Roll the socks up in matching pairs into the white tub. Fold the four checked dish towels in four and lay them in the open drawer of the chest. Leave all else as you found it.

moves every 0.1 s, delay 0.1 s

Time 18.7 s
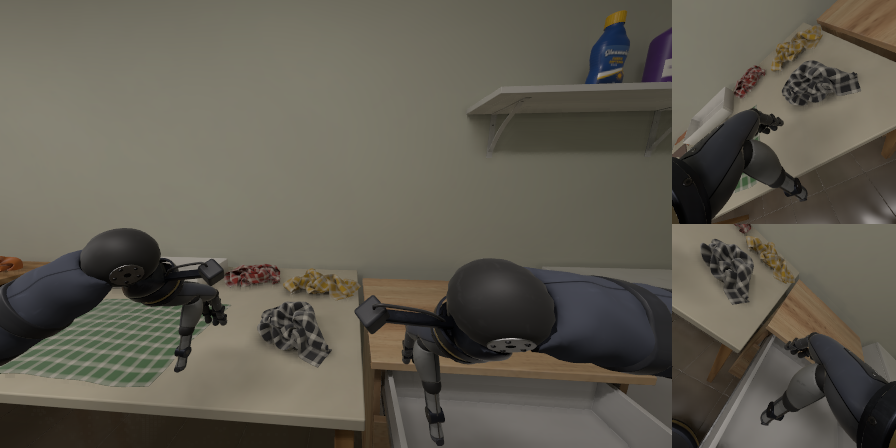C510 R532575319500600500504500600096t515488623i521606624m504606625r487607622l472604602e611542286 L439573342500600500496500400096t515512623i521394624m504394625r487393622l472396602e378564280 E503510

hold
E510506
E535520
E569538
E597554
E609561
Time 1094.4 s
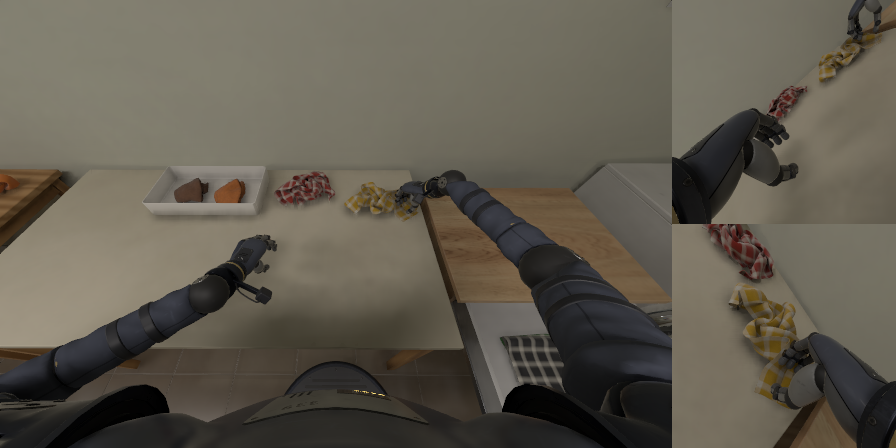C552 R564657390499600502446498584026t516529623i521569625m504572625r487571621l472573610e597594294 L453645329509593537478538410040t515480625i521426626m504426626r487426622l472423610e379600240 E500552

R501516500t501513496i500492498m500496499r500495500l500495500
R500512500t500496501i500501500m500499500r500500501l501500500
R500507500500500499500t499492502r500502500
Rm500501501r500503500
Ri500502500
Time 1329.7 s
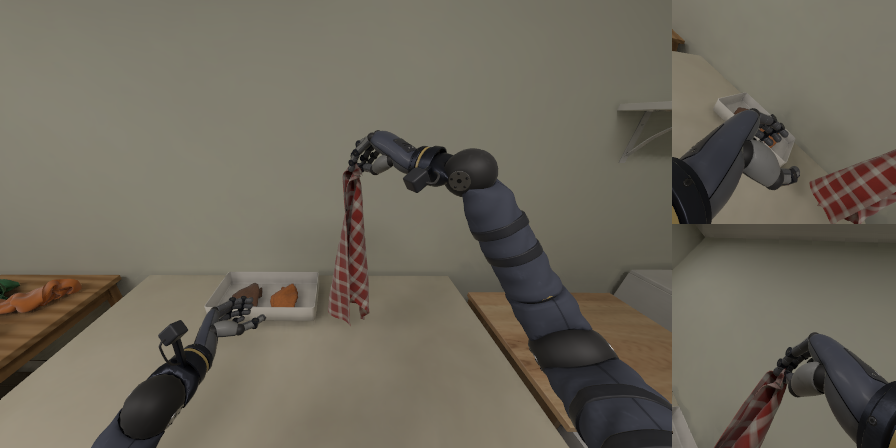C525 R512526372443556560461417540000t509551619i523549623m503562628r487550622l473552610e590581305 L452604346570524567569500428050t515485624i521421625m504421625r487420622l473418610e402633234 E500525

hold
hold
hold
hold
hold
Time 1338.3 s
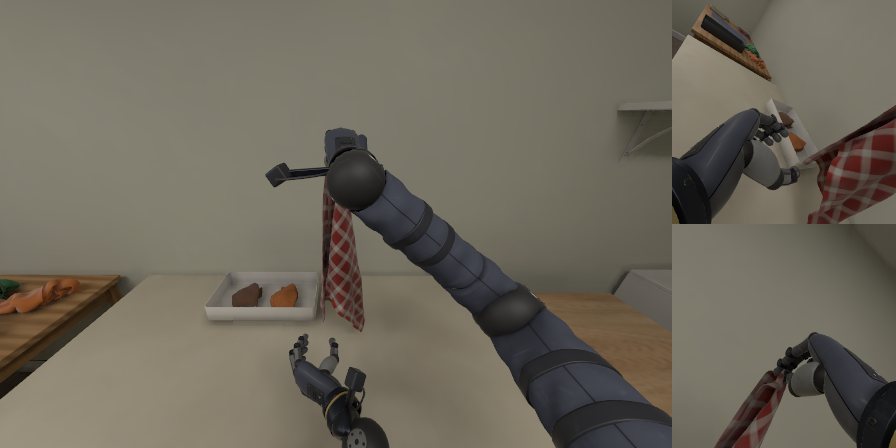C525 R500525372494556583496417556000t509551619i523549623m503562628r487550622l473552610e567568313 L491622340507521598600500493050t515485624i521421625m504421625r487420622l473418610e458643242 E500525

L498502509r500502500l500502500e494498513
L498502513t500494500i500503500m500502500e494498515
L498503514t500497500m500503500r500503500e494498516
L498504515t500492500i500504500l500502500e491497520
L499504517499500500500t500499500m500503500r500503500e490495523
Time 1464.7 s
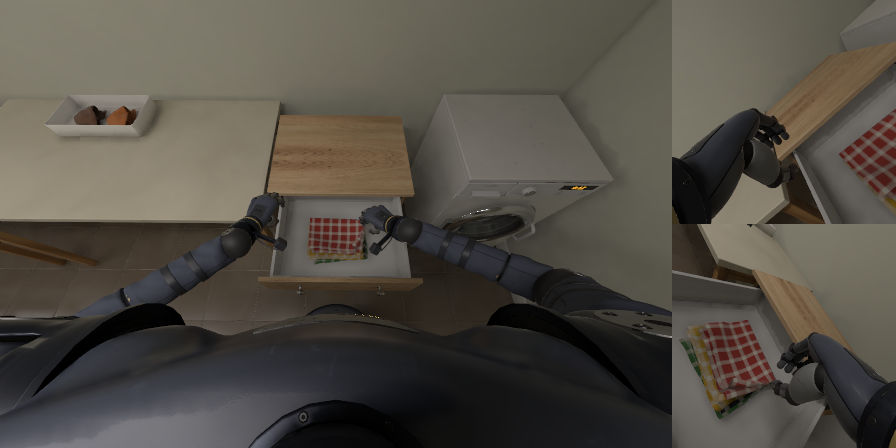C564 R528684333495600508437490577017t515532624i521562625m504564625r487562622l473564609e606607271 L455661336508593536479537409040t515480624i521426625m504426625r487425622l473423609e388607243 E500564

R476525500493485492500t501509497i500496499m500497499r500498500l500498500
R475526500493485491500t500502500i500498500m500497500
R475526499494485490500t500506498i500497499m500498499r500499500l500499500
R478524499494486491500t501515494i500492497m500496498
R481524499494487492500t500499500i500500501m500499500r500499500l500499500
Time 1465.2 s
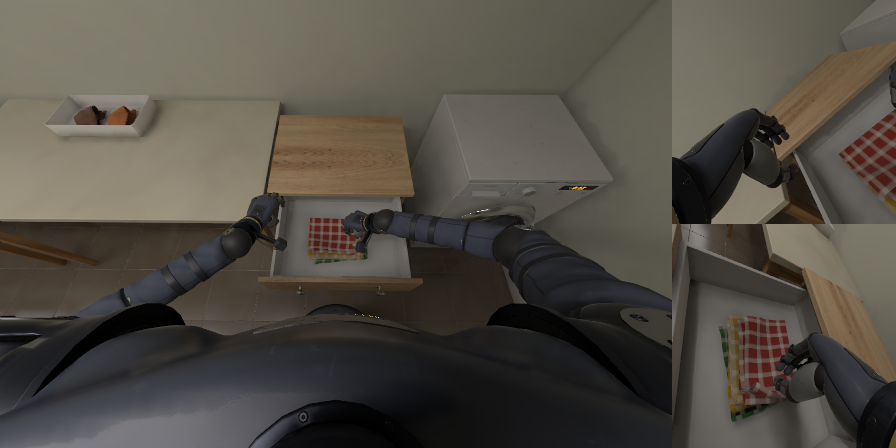C564 R516699332510599496418511556006t516538623i521558624m504560625r487559622l473561609e587604290 L455661336508593536479537409040t515480624i521426625m504426625r487425622l473423609e388607243 E500564

R485524500494487492500t501505499i500497500m500498500
R489523499495488492500t499492504i500502502m500500502
R494522500497491495500t500499501i500499500m500500501
R497522499498494497500t501511496i499493498m500496499
R499522499499497498500t500497501i500501500m500499500
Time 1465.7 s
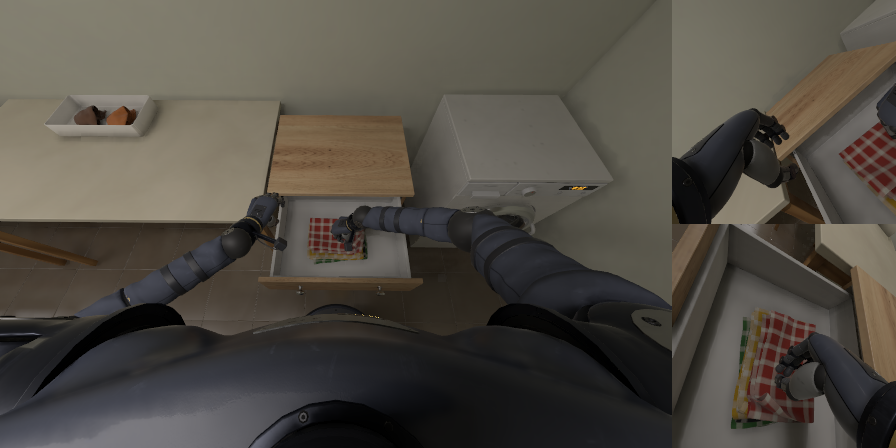C564 R510711332524597491411526536003t515540623i521556625m504558625r487558622l473560609e568606295 L455661336508593536479537409040t515480624i521426625m504426625r487425622l473423609e389607243 E500564

R500522499t499494502
R500522500m500502501
R500520499
R500512499
R500504500
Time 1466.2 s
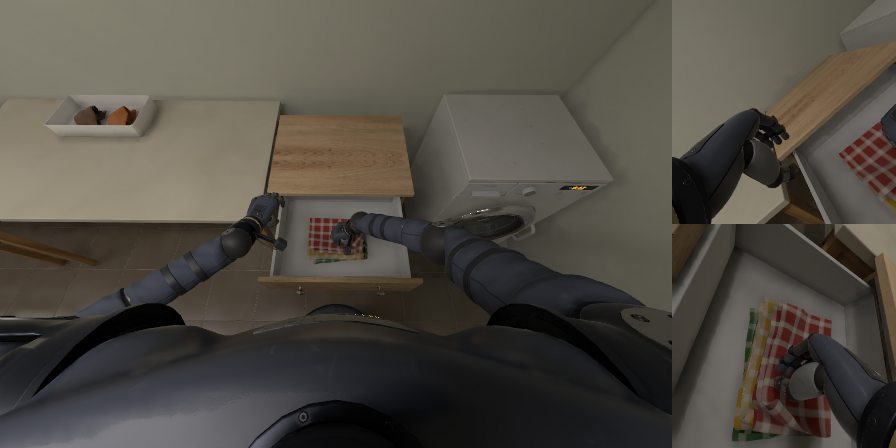C564 R510722331525596490410527535006t515537624i521558625m504557625r487558622l473560609e557611290 L455661336508593536479537409040t515480624i521426625m504426625r487425622l473423609e388607243 E500564

hold
hold
R502501499
R504502498
R505502498
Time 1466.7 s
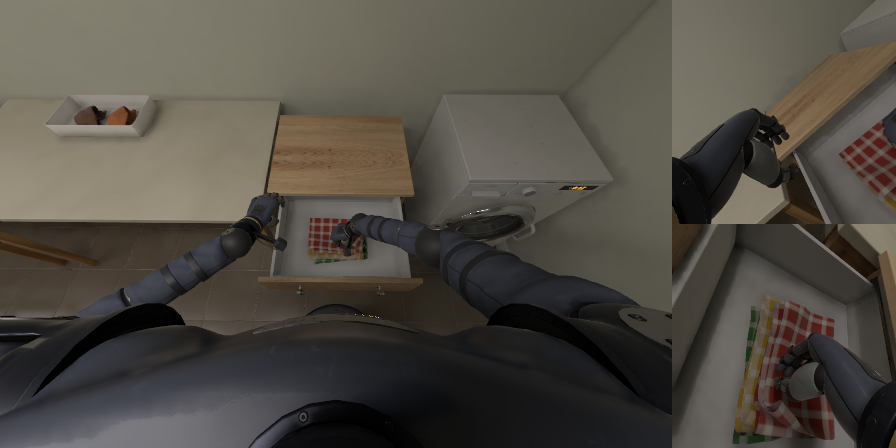C564 R510723331525596491410527535007t515536624i521558625m504558625r487558622l473560609e556612289 L455661336508593536479537409040t515480624i521426625m504426625r487425622l473423609e388607243 E500564

R506502498
R507502498499500500500
R507501498
R508500497500500501500
R508500497501500502500
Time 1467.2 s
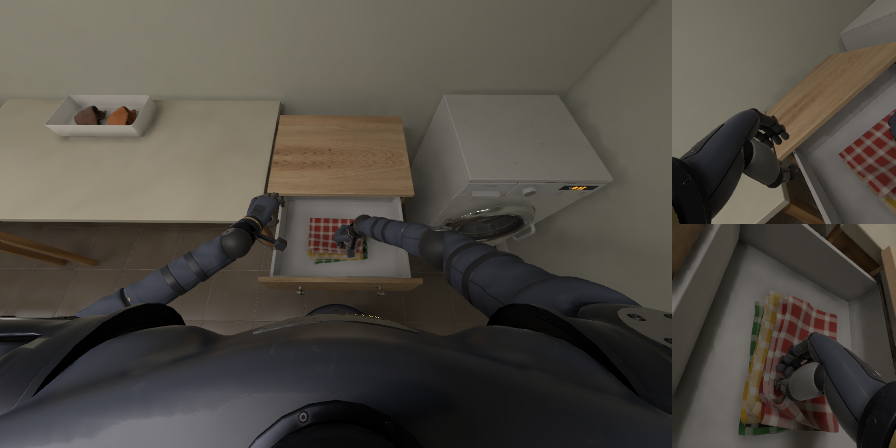C564 R513724330525596490410527535007t515536624i521558625m504558625r487558622l473560609e558613289 L455661336508593536479537409040t515480624i521426625m504426625r487425622l473423609e388607243 E500564

R509500496501500502500
R509500496501500502500
R511500496501500503500
R510500496501500503500
R511500495501500503500e516499498
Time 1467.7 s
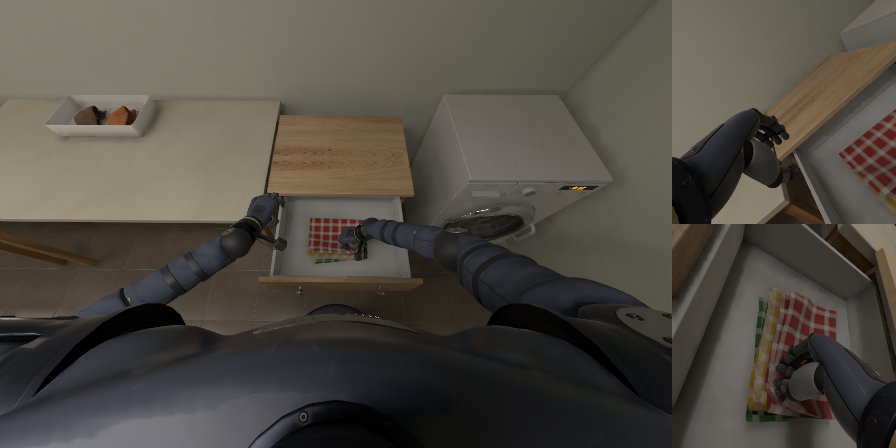C564 R519724328521597492409522535007t515536624i521558625m504558625r487558622l473560609e568613287 L455661336508593536479537409040t515480624i521426625m504426625r487425622l473423609e388607243 E500564

R511500495501500503500
R512500496501500503500
R511500495501500503500
R512500496501500503500
R512500495501500503500
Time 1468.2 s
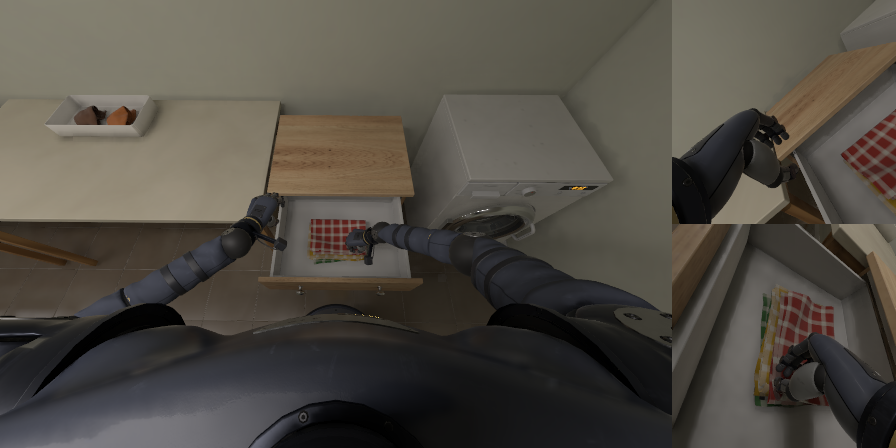C564 R524724326516598494408517535006t515536624i521558625m504558625r487558622l473560609e575613285 L455661336508593536479537409040t515480624i521426625m504426625r487425622l473423609e388607243 E500564

R511501495501500502500
R511501496501500502500
R510501496501500502500
R510501496501500502500
R508501497500500502500
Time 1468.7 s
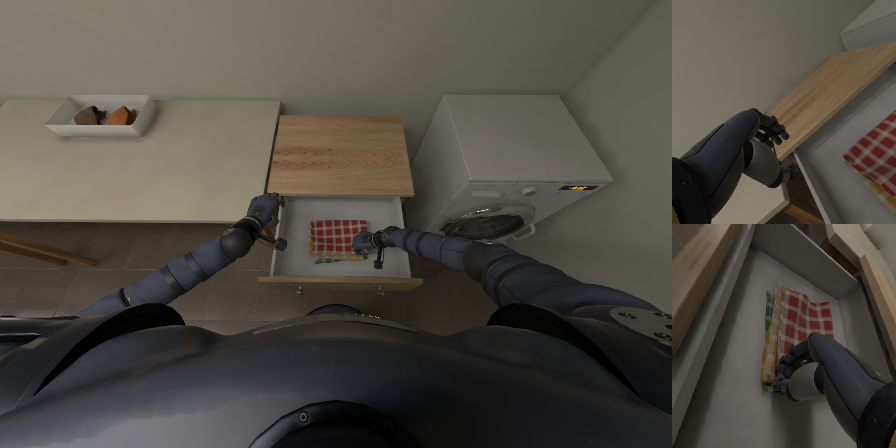C564 R530724324512599496407513536007t515536624i521558625m504558625r487558622l473560609e581614281 L455661336508593536479537409040t515480624i521426625m504426625r487425622l473423609e388607243 E500564

R509502496500500502500
R508501497
R507501497501500501500
R506501497501500502500
R507501497
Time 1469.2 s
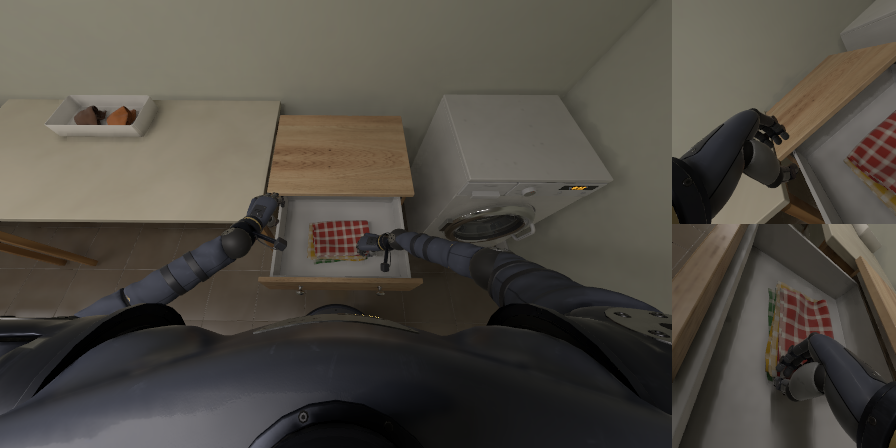C564 R534725322509600497407509536007t515536624i521558625m504558625r487558622l473560609e585615278 L455661336508593536479537409040t515480624i521426625m504426625r487425622l473423609e388607243 E500564

R506501498500500501500
R505501498500500501500
hold
hold
hold
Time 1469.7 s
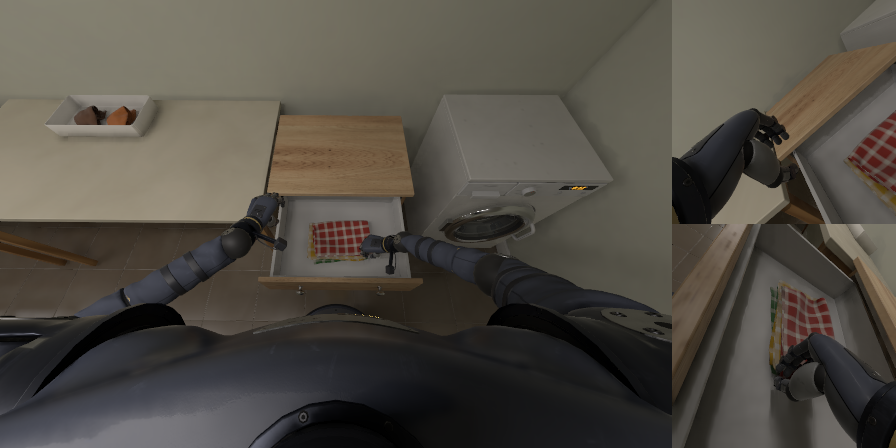C564 R537726321507600497407507536007t515536624i521558625m504558625r487558622l473560609e586616275 L455661336508593536479537409040t515480624i521426625m504426625r487425622l473423609e388607243 E500564

hold
R502492500
R505483500t500499500
R507479500501502501500e526482507
R506478499501504502500t500497500i500503500m500503500r500503500l500503500e526481507
R506475500501508503500e527480505
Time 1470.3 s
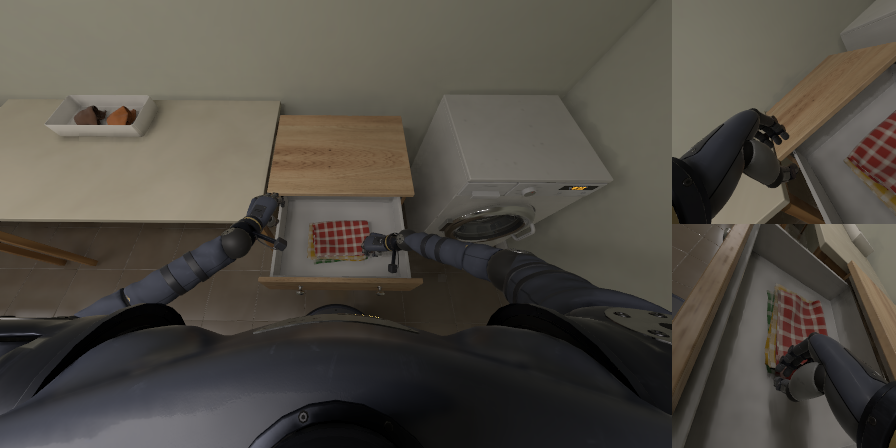C564 R538720321506600498407507537007t515536624i521558625m504558625r487558622l473560609e594611277 L455661336508593536479537409040t515480624i521426625m504426625r487425622l473423609e388607243 E500564

R506472501502511504500t500496500i500504500m500504500r500504500l500504500e528481500
R506469502503513505500t500496500i500504500m500504500r500504500l500504500e528489485
R505467503503514506500
R506465505503515506500t500494500i500506500m500506500r500506500l500506500
R508464507504517506500t500497500i500503500m500503500r500503500l500503500
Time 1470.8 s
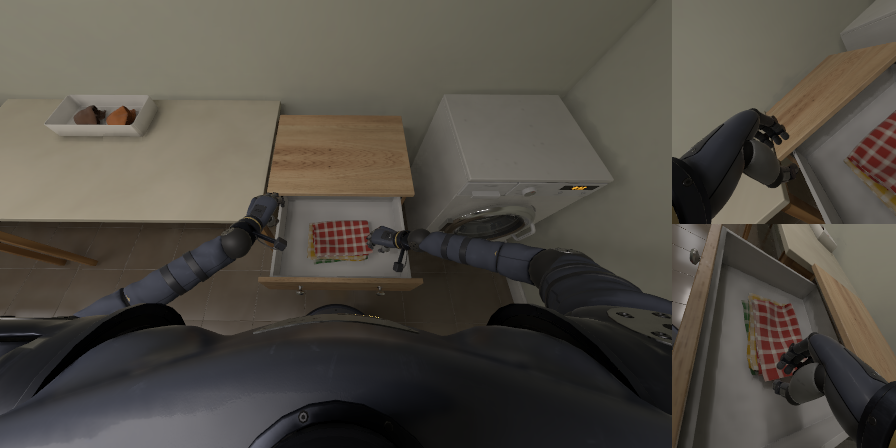C564 R541704322498600502416498555018t515531624i521563625m504563625r487564622l473566609e608604271 L455661336508593536479537409040t515480624i521426625m504426625r487425622l473423609e388607243 E500564

R509464508505518505500t500494500i500506500m500506500r500506500l500506500
R510464507505518505500t501497500i500503500m500503500r500503500l500502500
R510465507506517504500t501495500i500504500m500504500r500504500l500504500
R509467507506517504500
R508470507506517503500t500497500i500503500m500503500r500503500l500503500
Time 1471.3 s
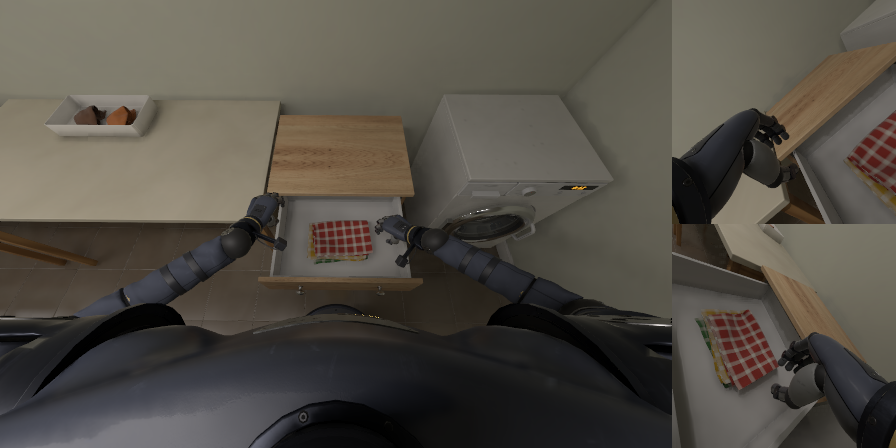C564 R545684327491599513438484577030t515525624i521570625m504570625r487570622l473572609e614608248 L455661336508593536479537409040t515480624i521426625m504426625r487425622l473423609e388607243 E500564

R508473506506516503500t500497500l500503500
R507475506506514503500i500502500m500502500r500502500
R506477505505513502500i500502500m500502500r500502500
R506480505505512502500m500501500
R506483505504511502500t500499500m500501500l500501500
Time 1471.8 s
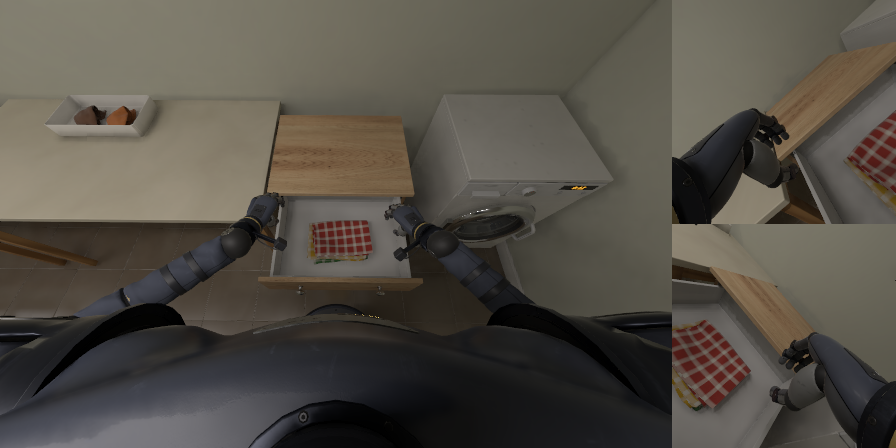C564 R549669331490596526463472589038t515521624i521573625m504573625r487574622l473576609e607614232 L455661337508593536479537409040t515480624i521426625m504426625r487425622l473423609e388607243 E500564

R505484505504510502500
R504486505504509502500
R503492502
hold
hold
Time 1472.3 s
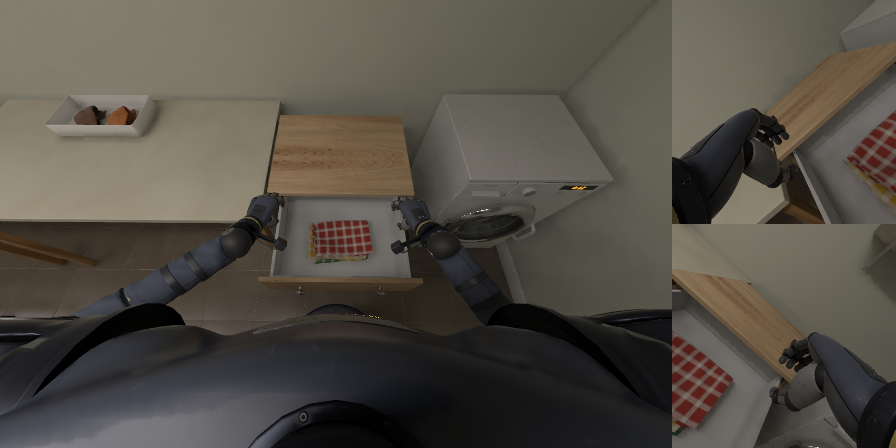C564 R552661334492594534479465591039t515520624i521574625m504574625r487575622l473577609e599618225 L455661337508593536479537409040t515480624i521426625m504426625r487425622l473423609e388607243 E500564

hold
E506496
E527481
R499500500500501500500 E560457
E594433
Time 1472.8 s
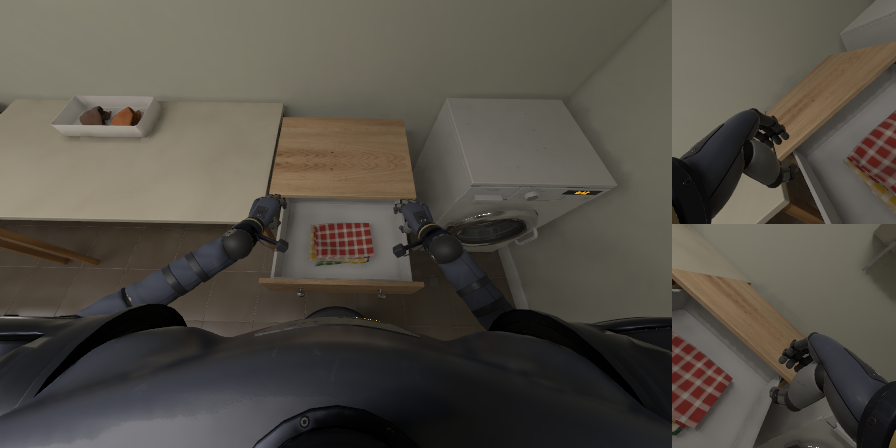C563 R555661331493594534482465592039t515520624i521574625m504574625r487575622l473577609e599619221 L458661338509593536477537410040t515480624i521426625m504426625r487425622l473423609e389607246 E502563

R500500500500500500500 E619414
E630406
E625410
E605425
E571449
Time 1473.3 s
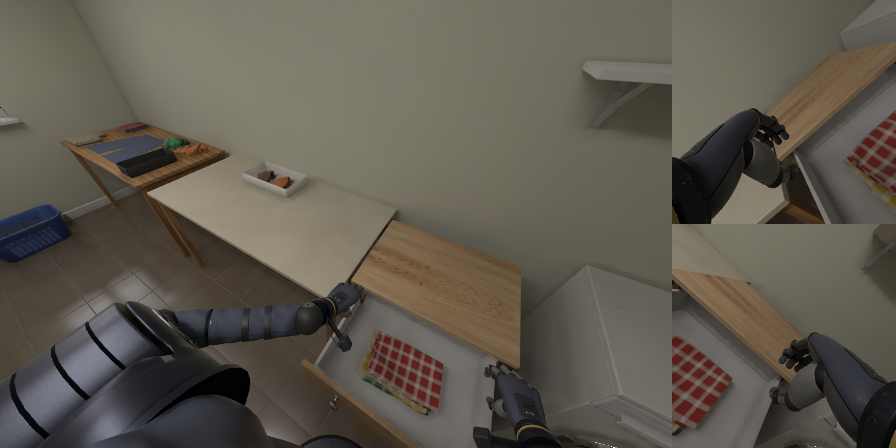C538 R602670280513594532537465586039t515520624i521574625m504574625r487575622l473577609e576628164 L524670339527593525430537438040t515480624i521426625m504426625r487425622l473423609e416616301 E536538

hold
hold
hold
hold
hold
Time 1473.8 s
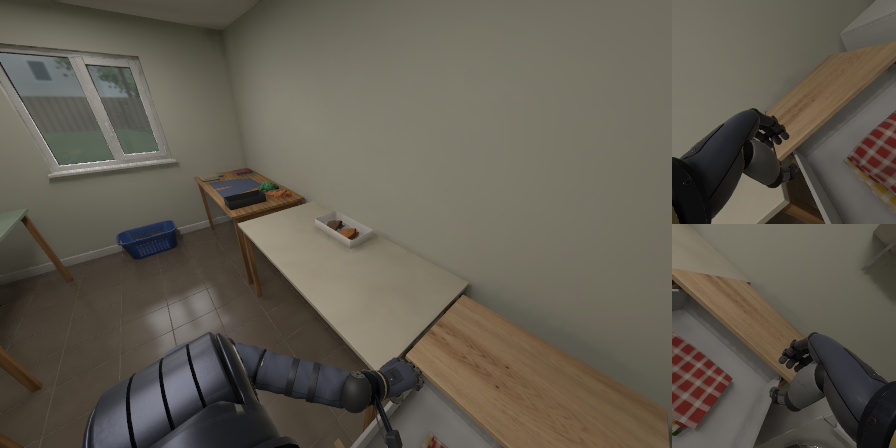C528 R612675253521594528557465575039t515520624i521574625m504574625r487575622l473577609e559632147 L551674329532593518418537457040t515480624i521426625m504426625r487425622l473423609e436620319 E550528

hold
R500499500t500499500i500501500m500501500r500501500l499501500 Lt500501500i500499500m500499500r500499500l500499500
R499498500t500497500i500502500m500502500r500502500l499502500 L499499500t500502500i500498500m500498500r500497500l500498500
R499497499t500496500i500504500m500504500r500504500l500504500 L498497499t501504500i500496500m500496500r500496500l500496500
R498497498t500496500i500504500m500504500r500504500l500504500 L498496498t501504500i500496500m500496500r500496500l500496500
R497497498t500496500i500504500m500504500r500504500l500503500 L498496498t500504500i500496500m500496500r500497500l500496500
R497496498t500495500i500505500m500505500r500505500l500505500 L497496498t500505500i500495500m500495500r500495500l500495500
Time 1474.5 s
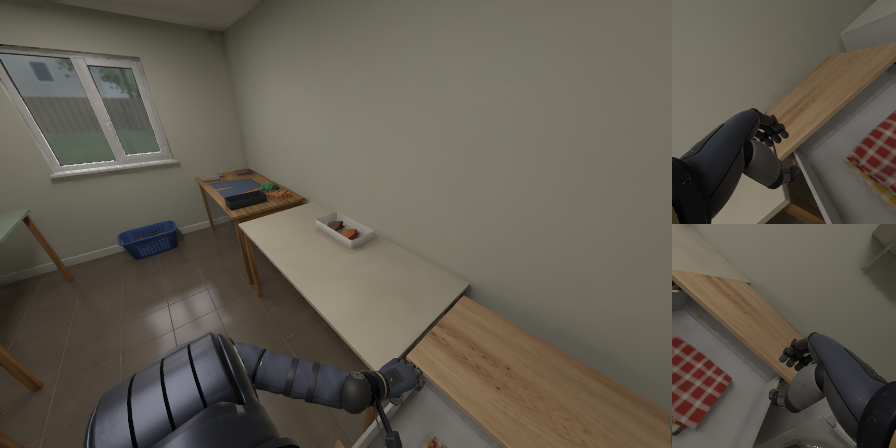C528 R611674252521594528557465575046t515516624i521577625m504578626r487578622l473580609e559632146 L550673329532593518417537457046t515484624i521422625m504422625r487422622l472420609e436620319 E550528

R498495498i500503500m500503500r500503500l500503500 L497496498i500497500m500497500r500497500l500497500
R497495498t500494500i500506500m500506500r500506500l501504500 L497495498t500507500i500494500m500494500r500494500l501497500
R497495497t500497500i500503500m500503500r500503500l500503500 L497494498t500503500i500497500m500497500r500497500l500498500
R497494497t500492500i500508500m500508500r500508500l500505499 L497494498t500508500i500492500m500492500r500492500l500495499
R496494497t500497500i500503500m500503500r500503500l500503500 L496494497t500503500i500497500m500497500r500497500
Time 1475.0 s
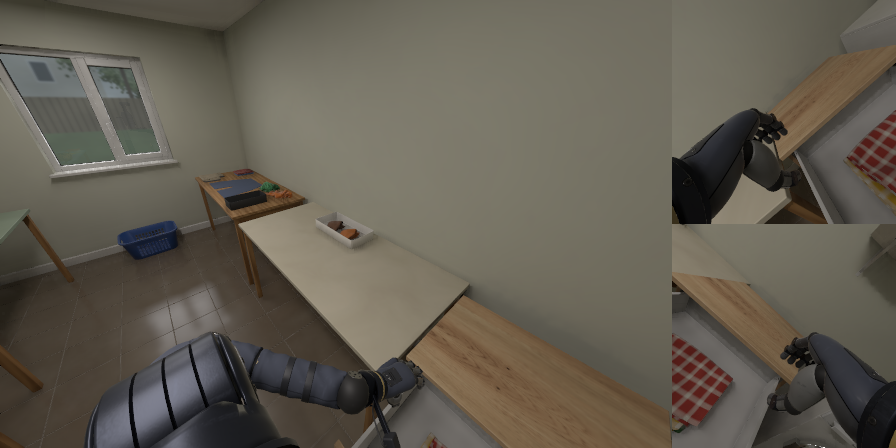C528 R609671251521594528557465575060t515510624i521584625m504584626r487585622l473586609e558631144 L549671328533593518418537457061t515491624i521416625m504415625r487415622l473414609e434619320 E550528

R496494497t500491500i500509500m500509500r500509500l500505499 L496494497t500509500i500491500m500491500r500491500l500494498
R497493497t500497500i500503500m500503500r500503500l500502500 L496494497t500503500i500497500m500497500r500497500l500498500e497494504
R497494498t500490500i500509500m500509500r500509500l500508496 L497495497t500510500i500491500m500491500r500491500l500493498
R496495498t500496500i500503500m500503500r500503500l500505498 L497495498t500503500i500497500m500497500r500497500l500497499
R496495498t500491500i500509500m500509500r500509500l499509496 L497495498t500509500i500492500m500491500r500491500l500492496
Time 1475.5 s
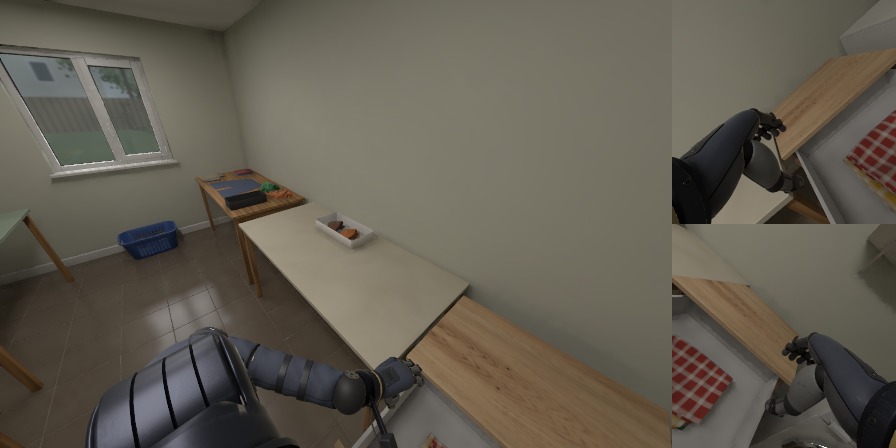C528 R608668250521594528557465575077t515501624i521593625m504593626r487593622l473592608e557630142 L547668326533593518418537457078t515499624i521407626m504407625r487407622l472407608e432616321 E550528

R497495498t500496500i500504500m500504500r500504500l500503499 L497495498t500504500i500497500m500496500r500496500l500495498
R498496498t501493499i500506499m500507499r500507500l500505497 L497495498t500507499i500493499m500493500r501493500l500493497
R498496498i500503499m500505499r501505500 L498496498l499494497
R498496498t500495499i500505499m500506500r501506500l499505497 L498497499t501505499i500495499m500494500r500494500l499495497
R498497499t500497499 L498497499
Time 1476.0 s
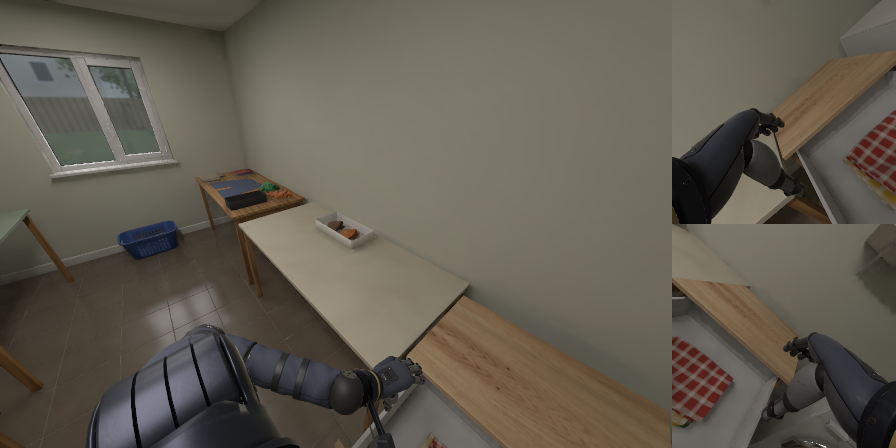C528 R606665249521594528557465575096t515490624i521603625m504604625r487605622l473600605e556629141 L545665325532593517418537457096t515510624i521396625m504397626r488396622l472399604e431615321 E550528

Rl499504498 L499498499
hold
hold
E498501
E483508
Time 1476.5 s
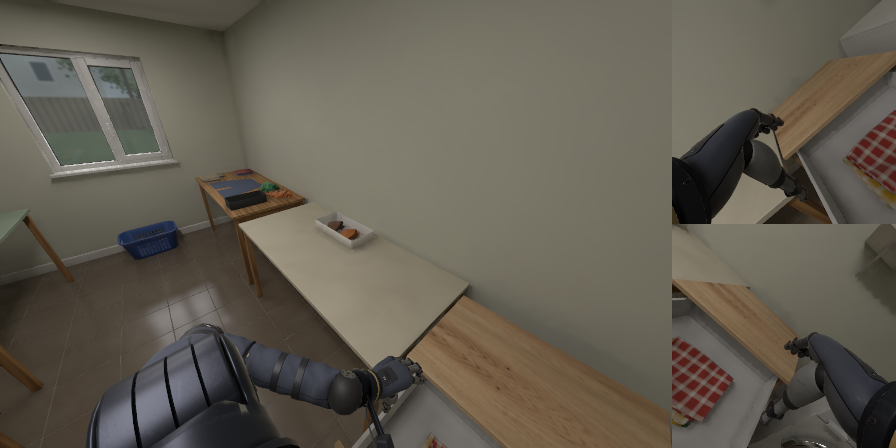C528 R606665248521594528557465575096t515488623i521606624m504607626r488607622l472604602e556629141 L545664325532593518418537457096t515512623i521395624m504394626r487393622l472399604e430615321 E550528

E454520
E419535
E390548
E373556
E371557
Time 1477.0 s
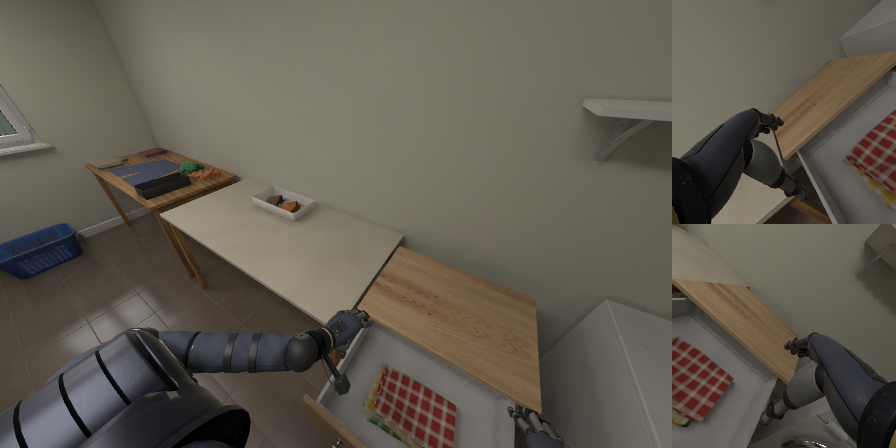C537 R591661284510594533527465590096t515488623i521606624m504607626r488607622l472604602e582625165 L508661334524593528437537431096t515512623i521395624m504394626r487393622l472399604e402611292 E530537

E385551
E414538
E450522
hold
hold
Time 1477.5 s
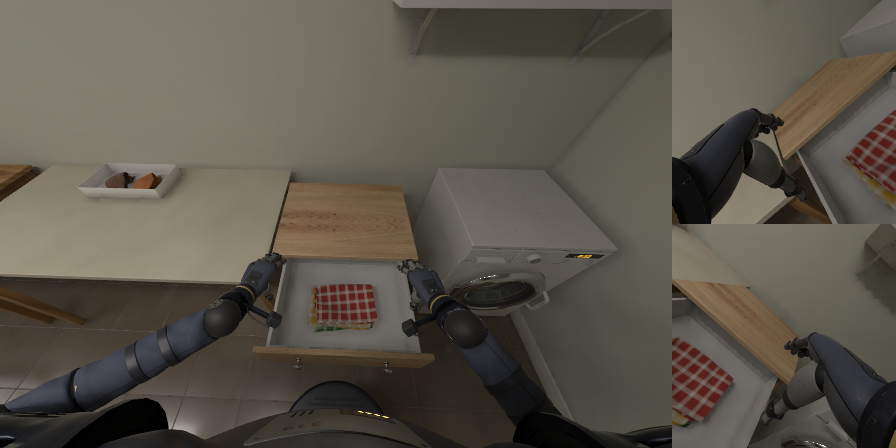C550 R553656322493594534481465592096t515488623i521606624m504607626r488607622l472604602e601620213 L455656326508593536478537410096t515512623i521395624m504394626r487393622l472399604e383606238 E501550

hold
hold
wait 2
B498500500
B490500500
B477500499
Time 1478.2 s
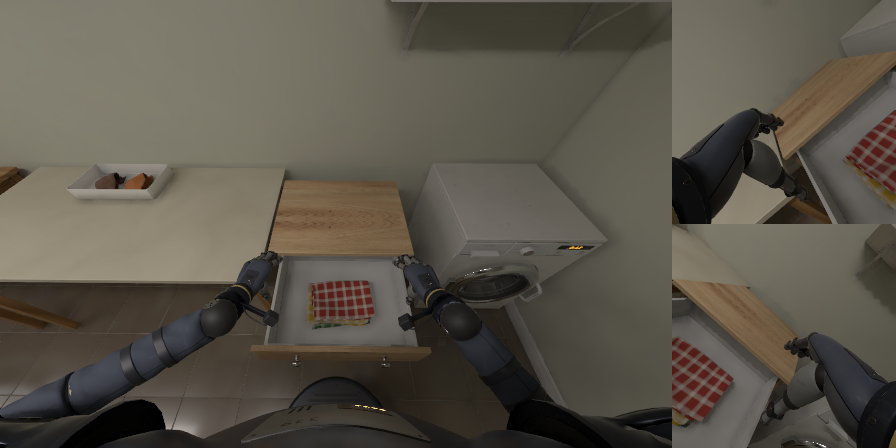C550 R551656322492594534479465592096t515488623i521606624m504607626r488607622l472604602e602620215 L454656325508593536480537409096t515512623i521395624m504394626r487393622l472399604e383606236 E500550

B463500497
B452501495
B444501495
B441501497
B441501498
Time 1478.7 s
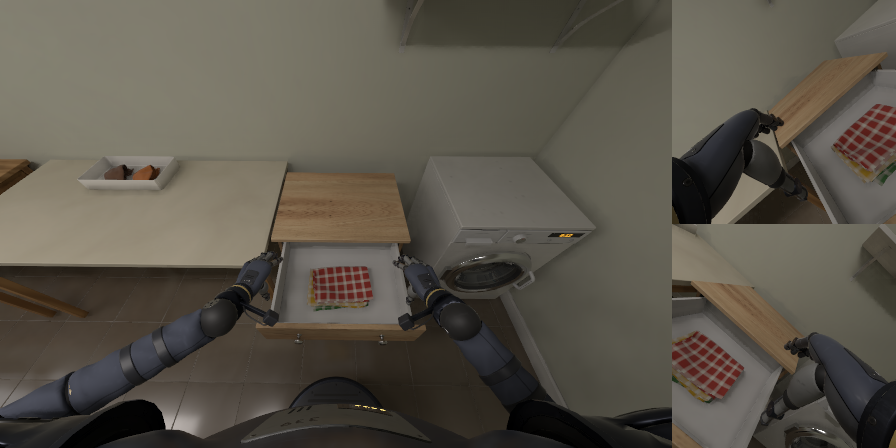C550 R551656323492594534479465592096t515488623i521606624m504607626r488607622l472604602e602620212 L454656325508593536479537409096t515512623i521395624m504394626r487393622l472399604e383606233 E500550

B445501499
B453501500
B465501501
B479500501
hold
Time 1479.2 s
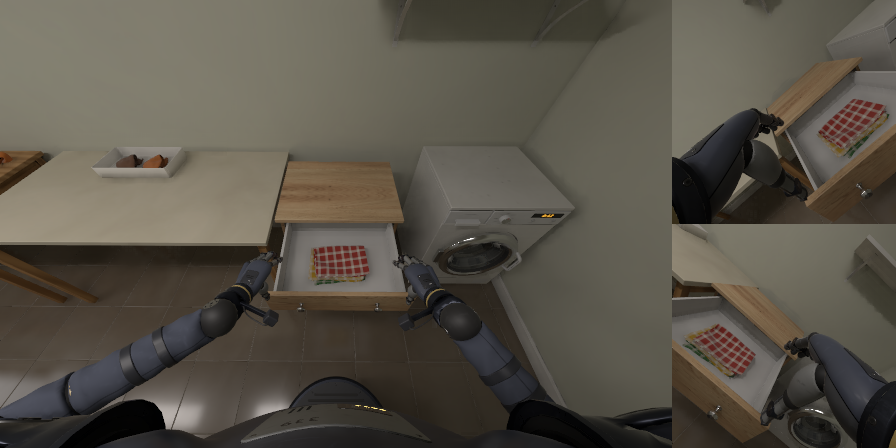C550 R551655323492594534479465591096t515488623i521606624m504607626r488607622l472604602e602620216 L454655326508593537480537410096t515512623i521395624m504394626r487393622l472399604e383606237 E500550

R500502505
hold
hold
hold
hold
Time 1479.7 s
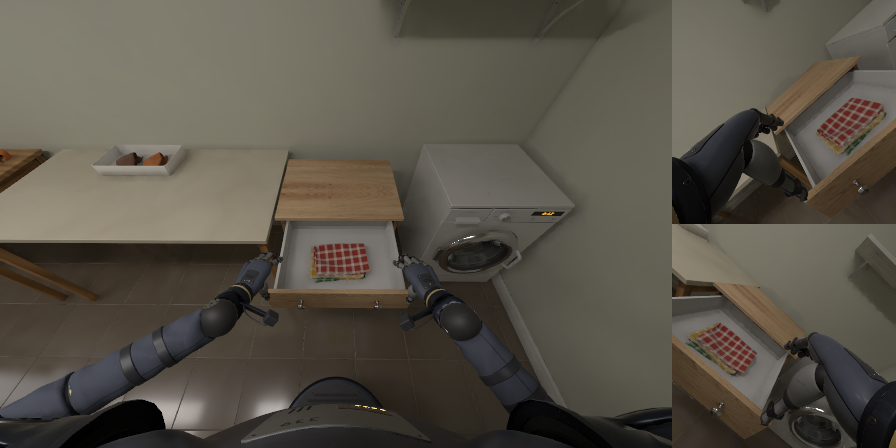C550 R551656322492594534479466592096t515488623i521606624m504607626r488607622l472604602e602620214 L454656325508593536480537409096t515512623i521395624m504394626r487393622l472399604e383606235 E500550

hold
hold
hold
hold
hold
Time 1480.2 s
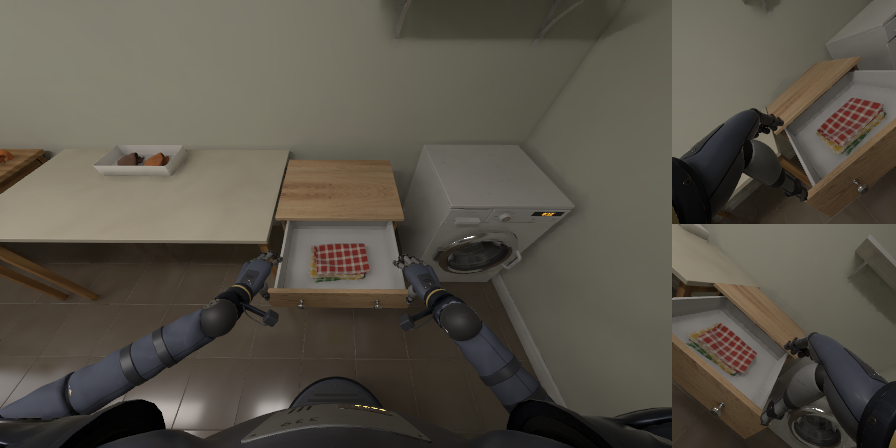C550 R551656322492594534479465592096t515488623i521606624m504607626r488607622l472604602e602620214 L454656325508593536480537409096t515512623i521395624m504394626r487393622l472399604e383606235 E500550

hold
hold
hold
hold
hold
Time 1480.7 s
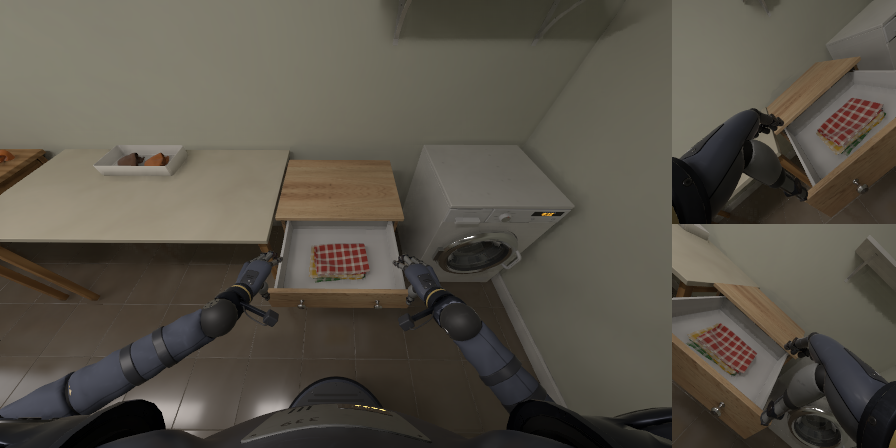C550 R551656322492594534479465592096t515488623i521606624m504607626r488607622l472604602e602620215 L454656325508593536479537409096t515512623i521395624m504394626r487393622l472399604e383606236 E500550

hold
hold
hold
hold
hold
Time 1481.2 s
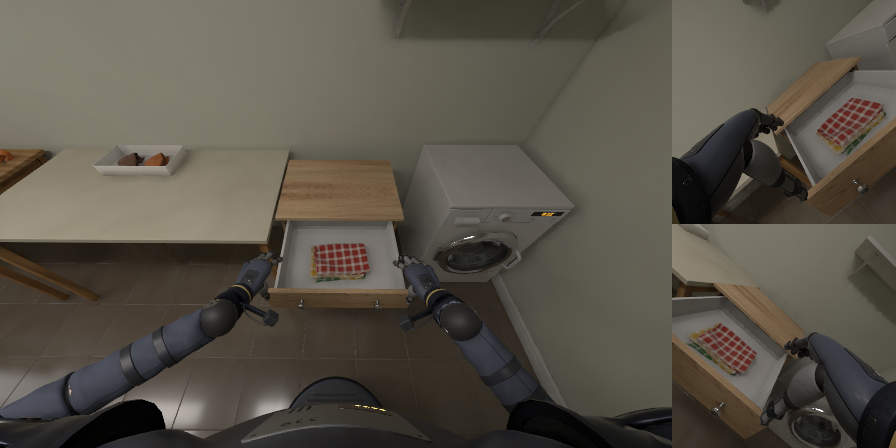C550 R551656322492594534479465592096t515488623i521606624m504607626r488607622l472604602e602620215 L454656325508593536480537409096t515512623i521395624m504394626r487393622l472399604e383606236 E500550

hold
hold
hold
hold
hold
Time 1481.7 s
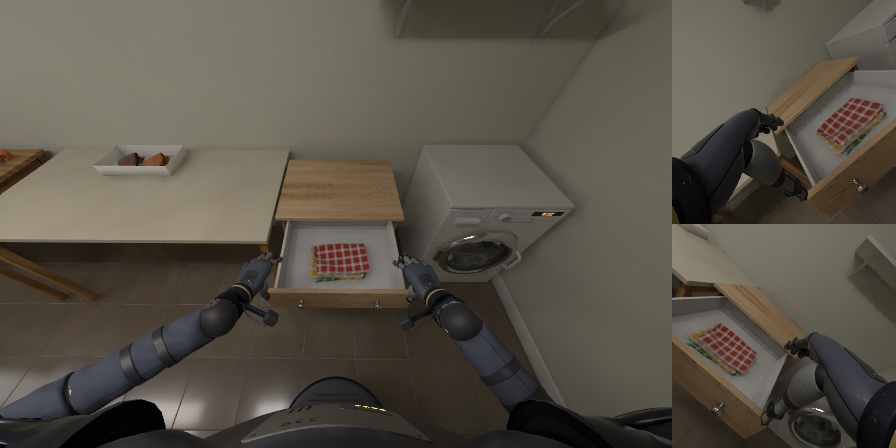C550 R551656322492594534479465592096t515488623i521606624m504607626r488607622l472604602e602620215 L454656325508593536479537409096t515512623i521395624m504394626r487393622l472399604e383606236 E500550

done
